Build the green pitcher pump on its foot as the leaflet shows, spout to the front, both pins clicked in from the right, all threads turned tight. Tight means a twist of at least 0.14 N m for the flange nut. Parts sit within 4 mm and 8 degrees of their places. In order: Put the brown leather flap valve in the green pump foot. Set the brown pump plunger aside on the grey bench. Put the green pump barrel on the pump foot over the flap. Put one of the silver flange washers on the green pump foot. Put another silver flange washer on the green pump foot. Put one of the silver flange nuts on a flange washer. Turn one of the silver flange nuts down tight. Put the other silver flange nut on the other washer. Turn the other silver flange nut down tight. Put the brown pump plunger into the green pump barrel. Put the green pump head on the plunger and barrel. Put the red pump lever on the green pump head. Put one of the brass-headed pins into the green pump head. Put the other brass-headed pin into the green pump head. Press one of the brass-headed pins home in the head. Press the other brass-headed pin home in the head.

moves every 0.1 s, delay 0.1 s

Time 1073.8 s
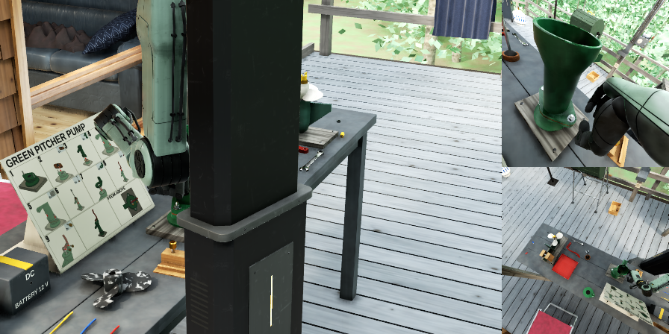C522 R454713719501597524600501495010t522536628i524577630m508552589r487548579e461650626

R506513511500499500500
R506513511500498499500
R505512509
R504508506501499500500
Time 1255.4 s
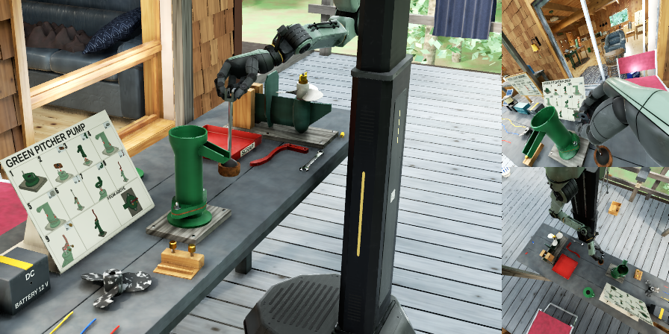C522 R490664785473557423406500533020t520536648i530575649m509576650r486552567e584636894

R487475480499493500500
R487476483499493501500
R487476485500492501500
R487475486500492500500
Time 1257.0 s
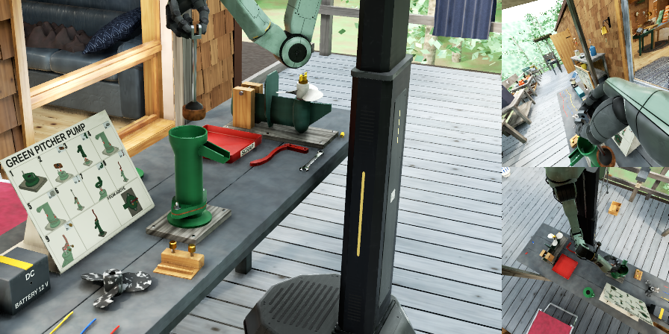C522 R466615766533558425409500459020t520536648i530575649m508575650r486552567e534649843

R487475494500481500500
R488477492500482500500
R490480487500482500500
R492483483500482500500
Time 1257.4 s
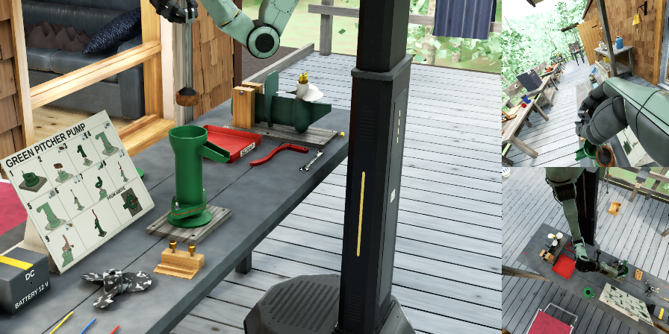C522 R461605763554557438425500434020t520535648i531575649m507575650r486552567e510640838

R494487476499483500500
R496492470499483500500
R500500464500484500500
R504507462500487500500
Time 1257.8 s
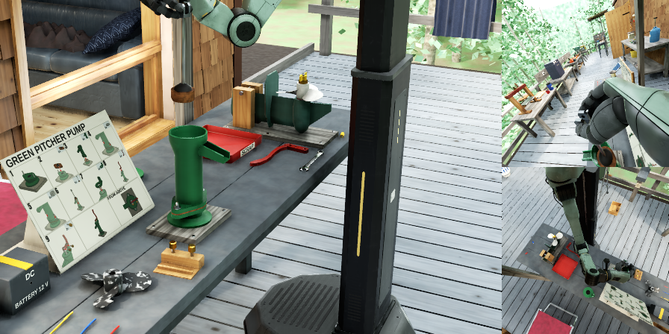C522 R460601752569557456446500416020t520535648i531575649m507575649r486552567e496630829

R506514468500491500500
R505518478500495501500
R503520490
R501518498
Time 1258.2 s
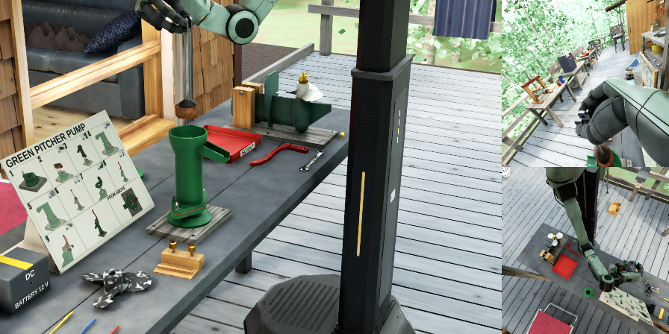C522 R462608740574557466458500409020t520535648i531575649m507575649r486552567e494625821

R501511501t503532488i499487496m499483492
hold
hold
hold
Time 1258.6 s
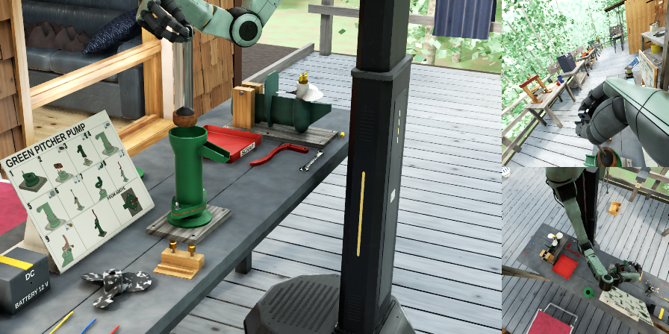C522 R463612740574557465457500410020t520536648i531575649m506575649r486552567e496628821

R500499501
hold
hold
hold
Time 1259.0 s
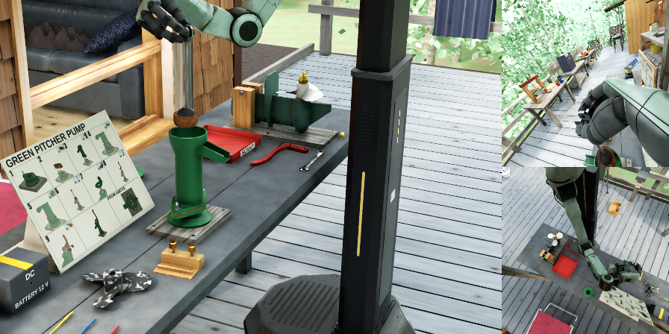C522 R463612740574557465457500410020t520536648i531575649m506575649r486552567e496628821

hold
R500508501499500498500
R499519501499499497500
R499527501
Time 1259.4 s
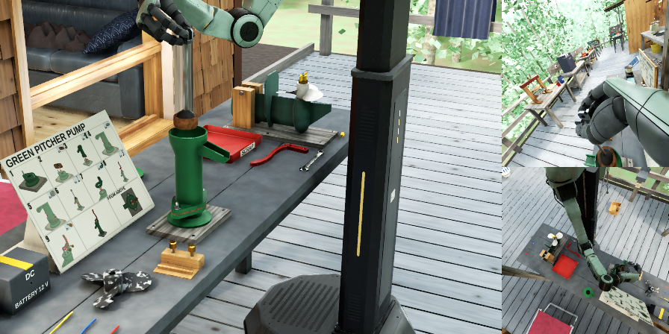C522 R463615740575556465457500410020t520536648i532575649m506575649r486552567e497628822

R499531501
R500535501
R500534500
R501534500500500500500
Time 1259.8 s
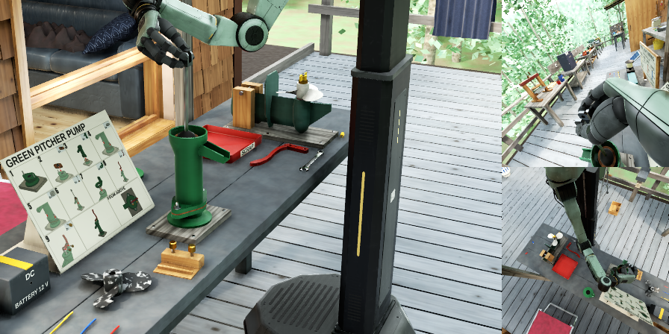C522 R462630740576555465458501409020t520536648i532575649m506575649r486552567e501632824

R501534501
R500534501
R500534501
R500534500
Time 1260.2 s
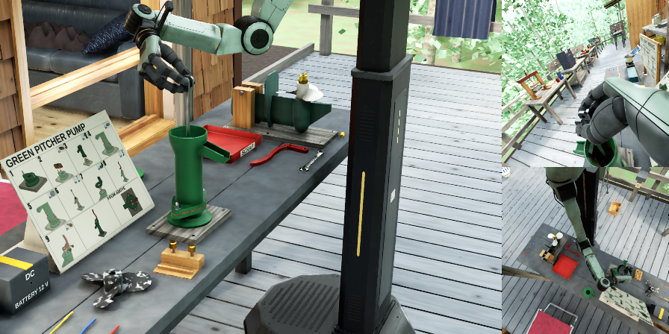C522 R462646740576555465458501409020t520536648i532575649m506575649r486552567e504634826

R500533500
R501529501
R501524501
R500517501
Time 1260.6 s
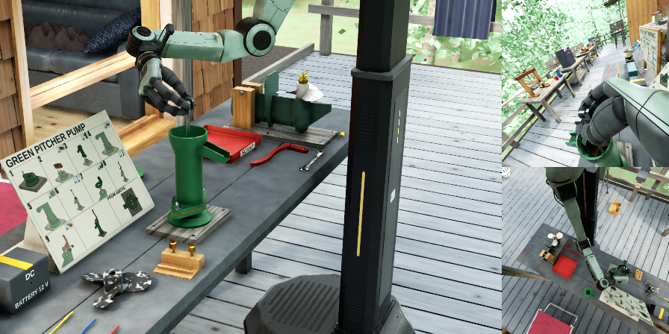C522 R463660740576555465458501409020t520536648i532575649m506575649r486552567e506635826

R500511501
R500505500
R500501500
hold
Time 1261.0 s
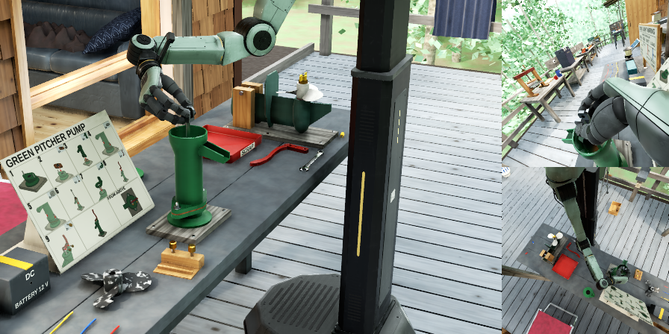C522 R462664740576555465458500409020t520536648i532575649m506575649r486552567e506636826

Rt503532488i497486495m501483493
hold
hold
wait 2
R500499500
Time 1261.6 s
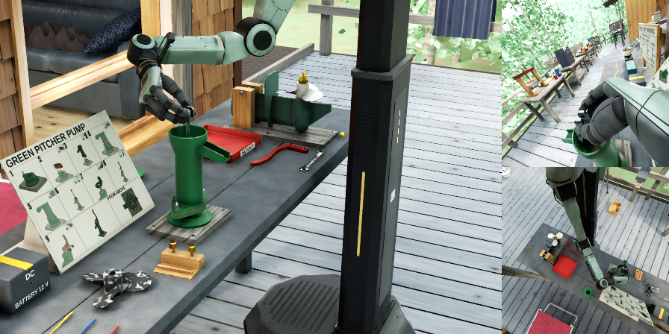C522 R462665740576555465458501409020t520536648i531575649m509575650r486552567e506636827

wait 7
Rt502523493i498490497m499488495
Rt500507498i500497499m500496498
Rt500499500i500501500m500501500
hold
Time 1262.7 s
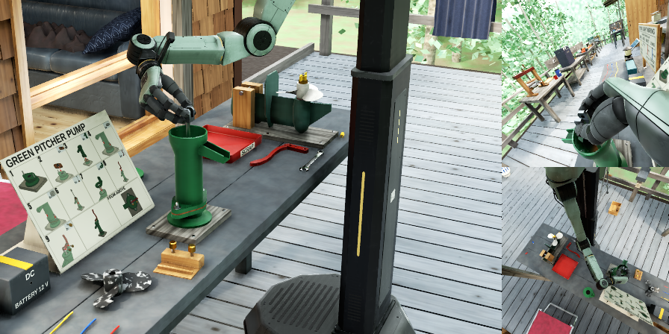C522 R462664740576555465458501409022t520534648i531576650m509576650r486552567e506636826

Ri500501500m500501500
Rt500500499
Rt500497500i500503500m500503500
Rt500493500i500508500m500508500r500498504
Rt500491500i500511500m499511499r500499506
Rt500493500r500499506
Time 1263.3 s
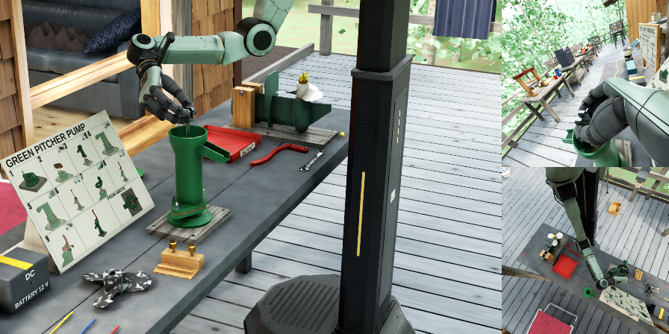C522 R462664740576555465458501409031t520530648i531581650m509581650r486552568e506636826

Ri500504500m499504500r500499506
Rr500498505
Rr500498505
hold
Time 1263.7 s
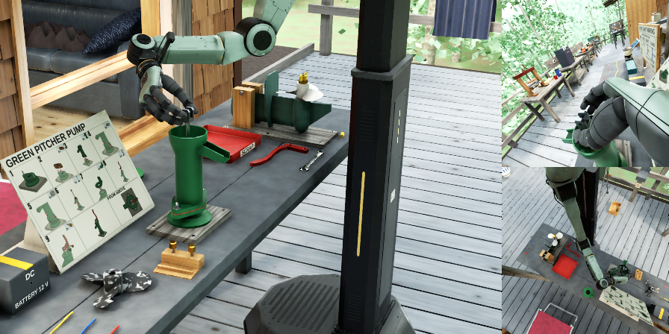C522 R462664740576555465458501409046t520524648i531589650m508589650r486549576e506636827

hold
R492491504r500500501
R483481509
R475475514501500501500
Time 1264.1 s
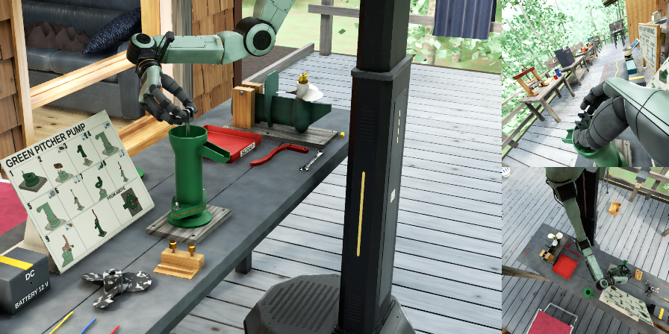C522 R460661741576555465458501409046t520523648i531589650m508589650r486548580e503634827

R469474519502500502500
R465478524504500504500
R464485528506499507500
R464488530507499508500
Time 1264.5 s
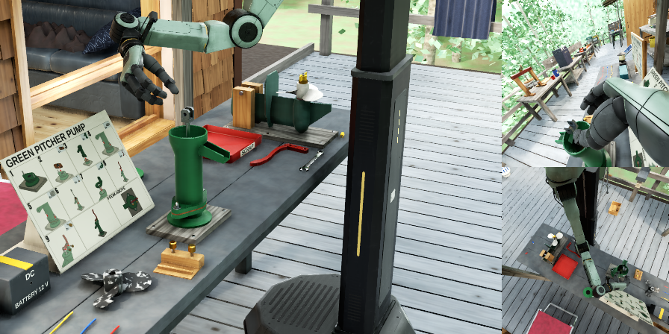C522 R448652749574559467457502410046t520523648i531589650m508589650r486548580e496629827

R464490531508499508500
R464490532508499508500
R465490533508499507500
R466491533509499507500
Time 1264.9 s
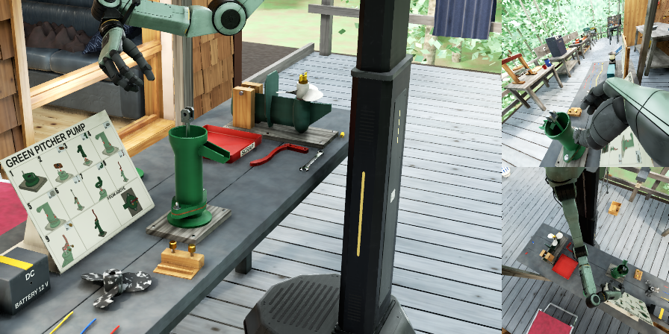C522 R431648763566570475458507409046t520523648i531589650m508589650r486548580e484620830

R467491533509500507500
R467491534509500507500
R468491535509499506500
R469491535509499506500
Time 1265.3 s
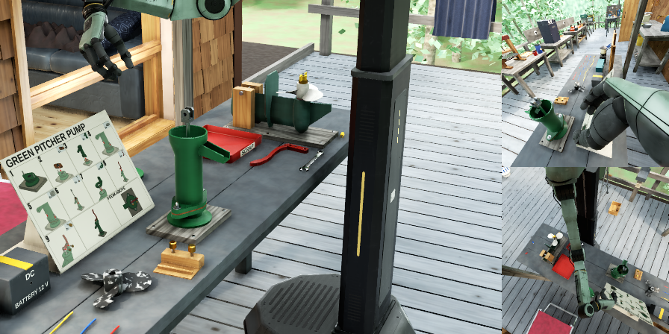C522 R415645778559579485457514411046t520523648i531589650m508589650r486548580e474610834

R470491534509499506500
R473492531509499505500
R476493528508500504500
R481494524506500504500
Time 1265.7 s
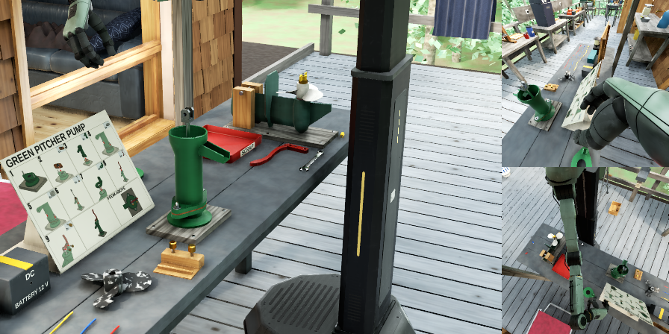C522 R401641794553585496457523413046t520523648i531589650m508589650r486548580e465596837

R485495519505499503500
R492498511
R497499503501500501500
R500500500501500501500
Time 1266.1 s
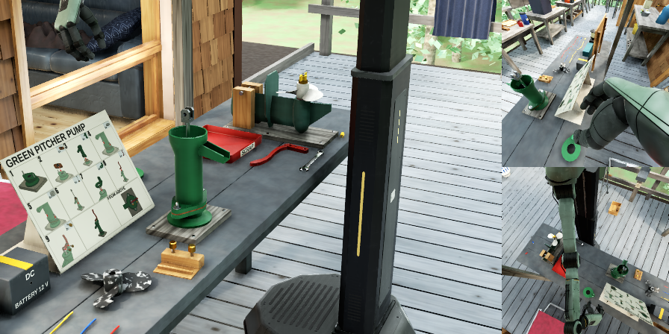C522 R394639802550587502457527414046t520523648i531589650m508589650r486548580e460587839

hold
hold
hold
R500502500
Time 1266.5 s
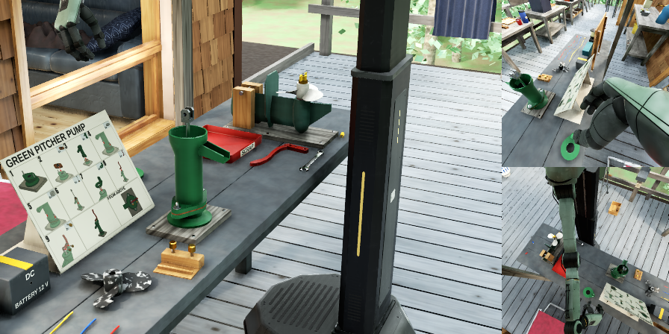C522 R394639802549587503457528414046t520523648i531589650m508589650r486548580e461588839

R500506500e500507500
R500509500e500512500
R500513500e500515500
R500516500e500516500
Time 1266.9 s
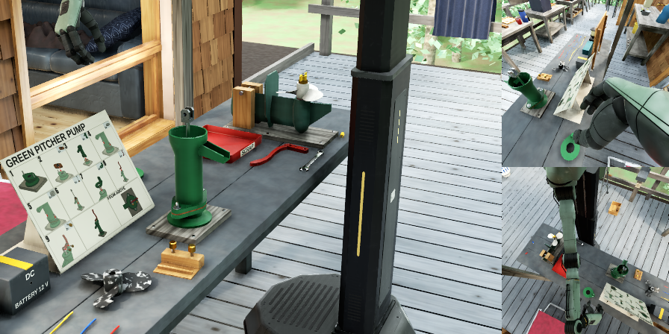C522 R394643802549587503457528414046t520523648i531589650m508589650r486548580e461591839

R500520500e501519500
R500523500e500521500
R500526500e500523500
R500525500e501523500
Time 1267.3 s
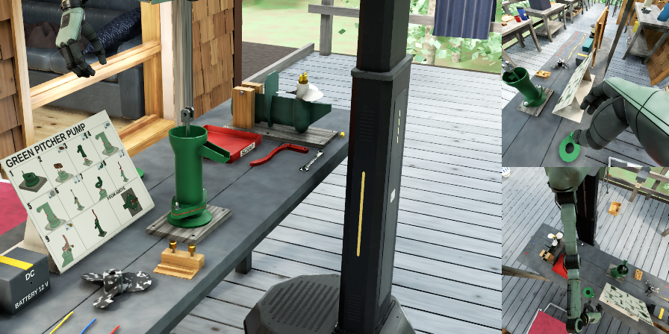C522 R394653802549587503457528414046t520523648i531589650m508589650r486548580e461599839

R500522500e500522500
R500522500e500522500
R500521500e501522500
R500521500e501522500
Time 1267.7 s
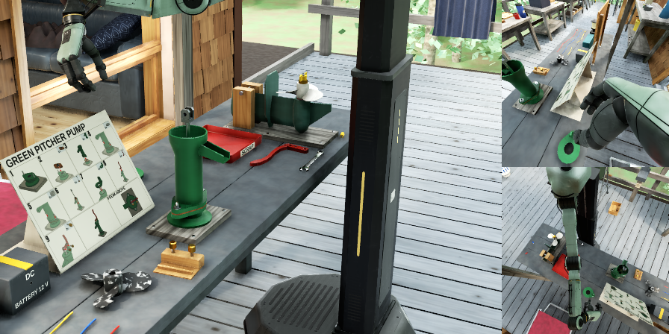C522 R394663802549587503457528414046t520523648i531589650m508589650r486548580e461609839

R500521500e501522500
R501521500e501522500
R500520500e500520500
R500521500e500521500
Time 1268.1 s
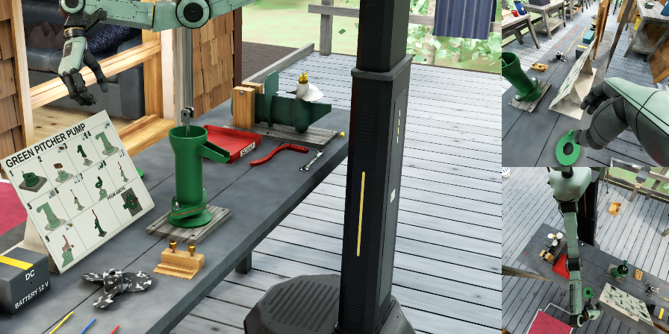C522 R394673802549587503457528414046t520523648i531589650m508589650r486548580e461619839

R500521500e500522500
R500522500e500522500
R500522500e500522500
R500522501e500522500
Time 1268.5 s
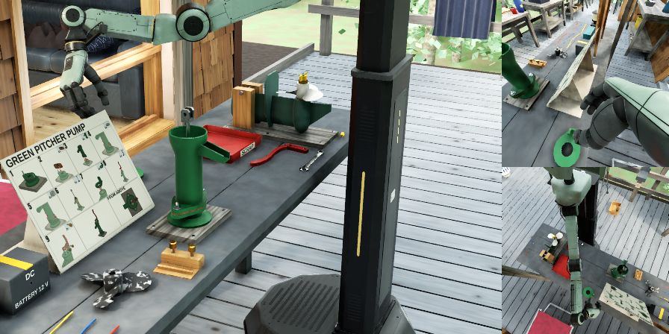C522 R394684802549587503457528414046t520523648i531589650m508589650r486548580e461631839

R500521501e500522500
R500521500e500522500
R500522500e501523500
R500522500e501523500
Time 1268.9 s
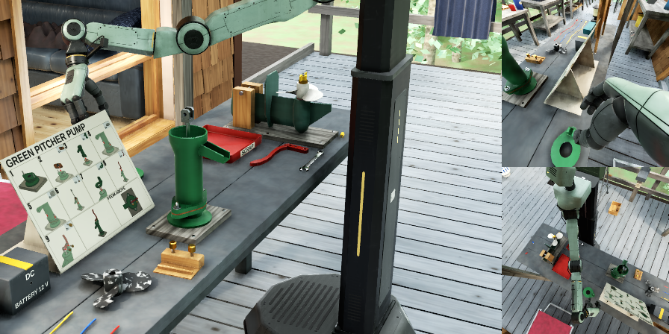C522 R394693802549587503457528414046t520523648i531589650m508589650r486548580e461638839

R500521500e500522500
R500522500e500522500
R501522500e500522500
R501520500e501521500
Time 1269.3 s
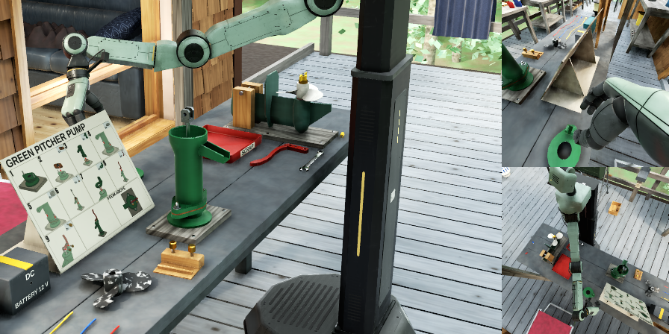C522 R394703802549587503457528414046t520523648i531589650m508589650r486548580e461648839

R500519500e500519500
R500519500e500520500
R500519500e500521500
R500517500e500521500
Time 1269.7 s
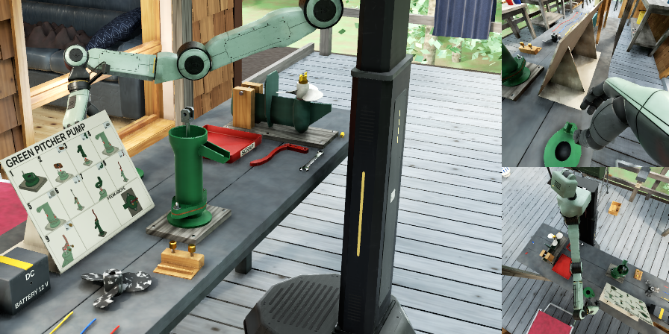C522 R394712802549587503457528414046t520523648i531589650m508589650r486548580e461660839

R500513500e500518500
R500509500e500511500
R500505500e500505500
Re500501500
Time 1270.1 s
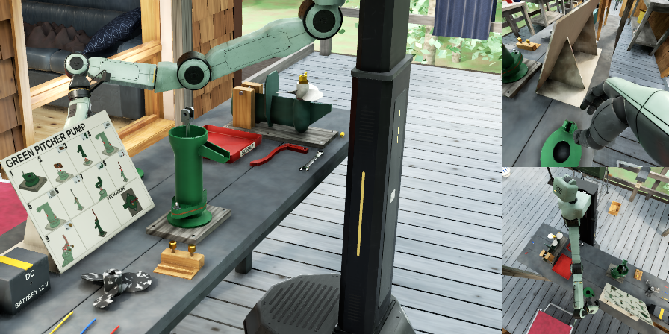C522 R394717802549587503457528414046t520523648i531589650m508589650r486548580e461665839

hold
hold
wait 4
R508511501
R515523502500499500500
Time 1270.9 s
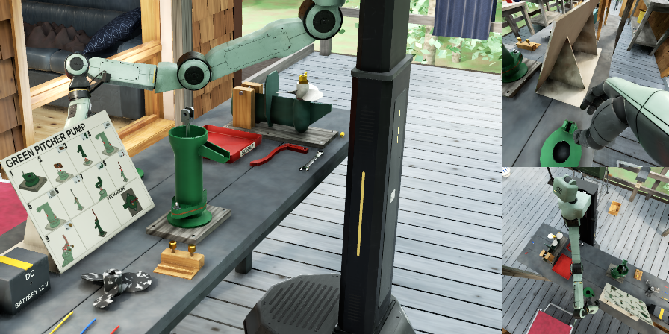C522 R394717802549587503457528414046t520523648i531589650m508589650r486548580e461665839

R517528502
R515525502500499500500
R513520501
R509514501
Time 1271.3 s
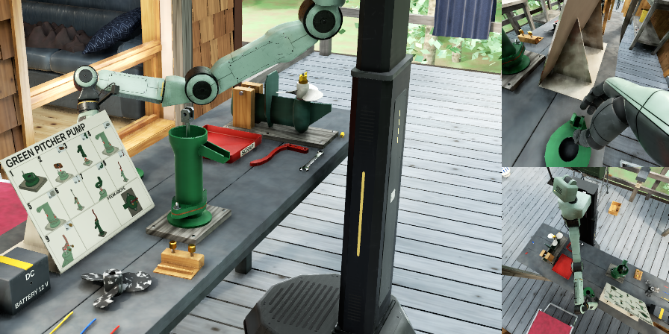C522 R401727803549587504457527414046t520523648i531589650m508589650r486548580e467678840

R504507500
R501502500
hold
hold
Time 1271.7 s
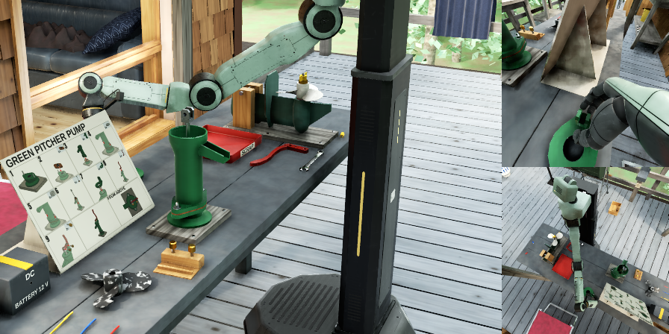C522 R403731803549587504458527414046t520523648i531589650m508589650r486548580e469681840

Rt500503500i500497500m500497500
Rt500504500i500496500m500495500
Ri500496500m500495500
Rt500503500i500496500m500495500
Rt500503500i500496500m500495500
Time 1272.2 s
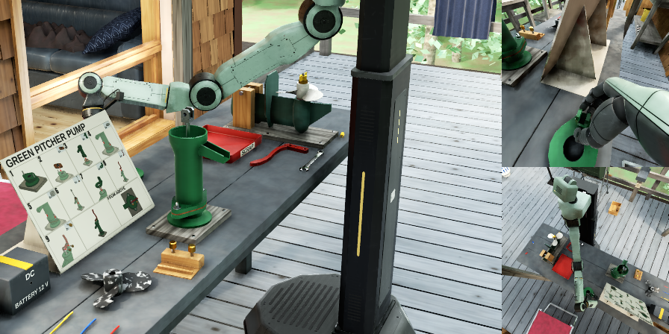C522 R403731803549587504458527414038t520527648i531585650m508584650r486548580e469681840

Ri500496500m500495500
Rt500503500i500496500m500495500
Rt500503500i500496500m501500500
Rt500503500i500496500
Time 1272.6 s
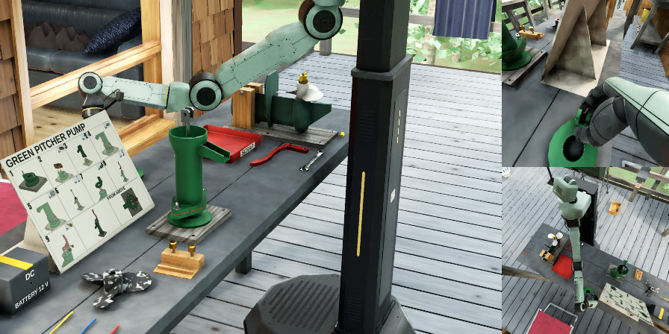C522 R403731803549587504458527414029t520531648i531579650m508580650r486548580e469681840

Rt499503500i500496500
Rt499503500i500496500
Rt500503500i499500500
Rt500504501m499500500
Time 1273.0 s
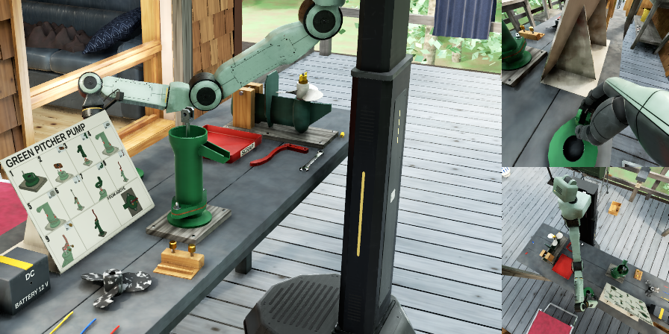C522 R403731803549587504458527414026t519534648i531577650m509581650r486548580e469681840

hold
Rt500504500
Rt500506498i500497499m500497499
Rt502518494i499490497m500490496r500500497
Rt503529489i498485495m500485494r500500496
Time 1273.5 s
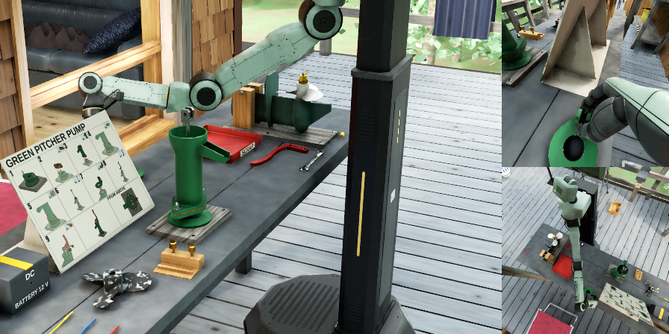C522 R403731803549587504458527414022t519537649i530577650m508580650r486548580e469681840

R500500500t504532487i498483495m499484494
Rr500500496
Ri498484495
Rr500500497
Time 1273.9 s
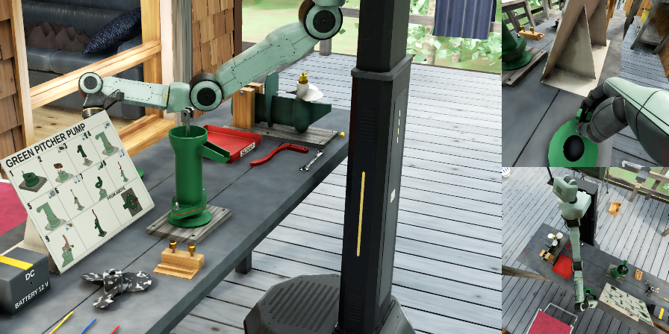C522 R403731803549587503458527414019t519539648i531576650m508579649r486548574e469682840

Rr500501497
R500496500
R500488500r500501497
R500482500
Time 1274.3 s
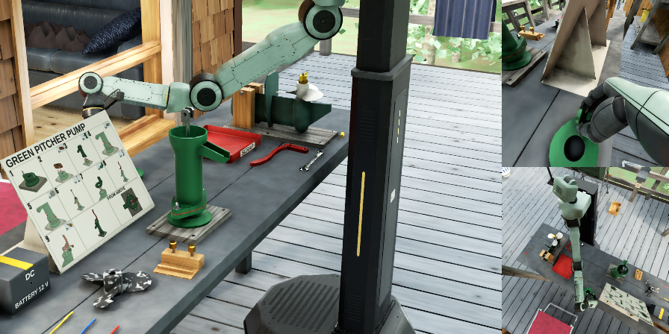C522 R403731803549587503458527414019t518539648i531576650m508579650r486549571e469682840

R500480500r500501497
R500483500
R499490500
Rr500501499
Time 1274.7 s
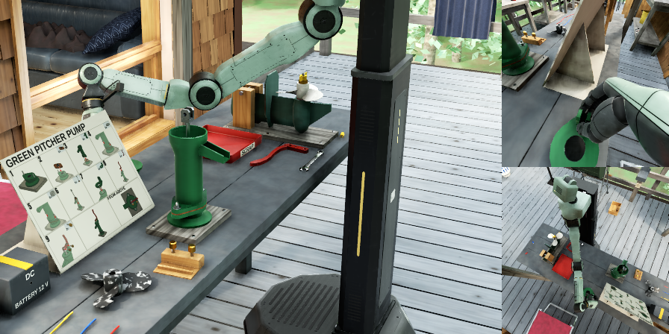C522 R403724803548587503458527414019t518539648i531576650m508579650r486550568e469681840

hold
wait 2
R500497500
R501497500
hold
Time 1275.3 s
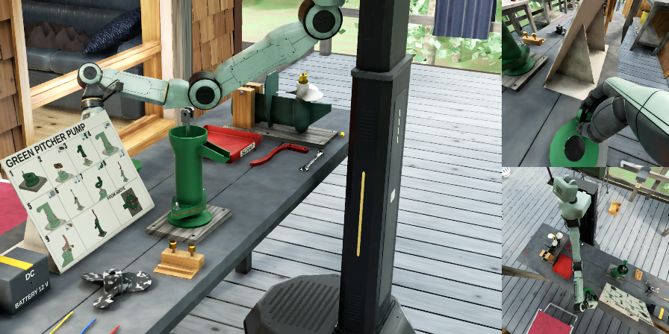C522 R403724803549587503458527413019t518539648i531576650m508579650r486551567e469680840

hold
R500497500501500499500
hold
R500498500501500500500
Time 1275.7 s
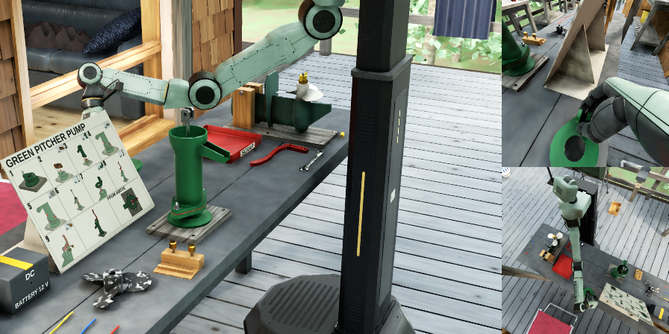C522 R403723803549587504458527414019t518539648i531576650m508579650r486551567e469680840

hold
Rt506531487i498484494
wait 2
R500496501
R500494501e500495500
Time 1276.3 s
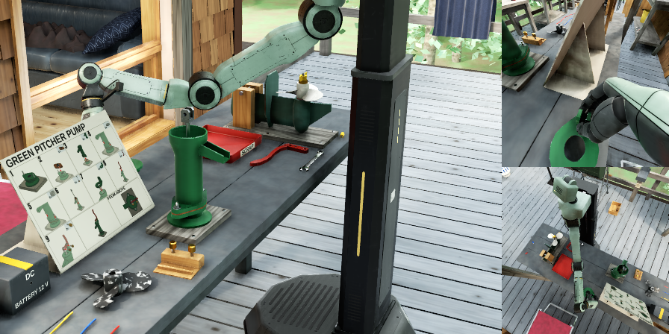C522 R403723803549587504458527414019t518539648i531576649m508579650r486551567e469680840

R500490500e500491500
R501486500e500487500
R501482500e500483500
R500479500e499480500
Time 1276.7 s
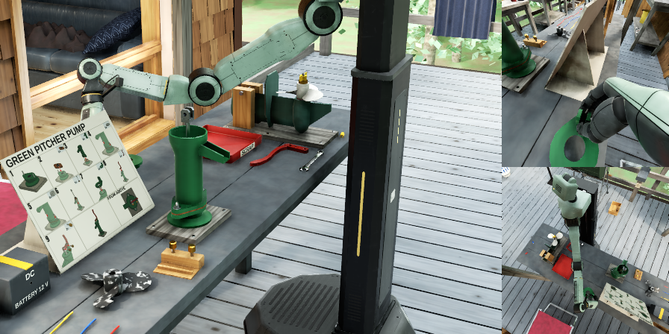C522 R403719803549587504458527414019t519539648i531576649m508579650r486551567e469678840

R500476500e499479500
R500474500e499478500
R500476500t507531487e499479500
R500479500e499480500
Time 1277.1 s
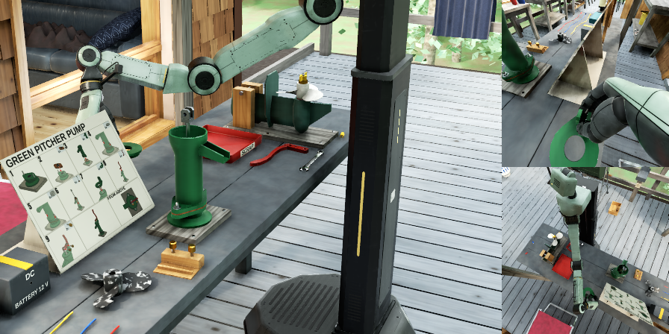C522 R403708803549587504458527414019t519539648i531576650m508579650r486551567e468667840

R500481500e500481500
R500480500e499480500
R501480500e500480500
R501478500e500479500
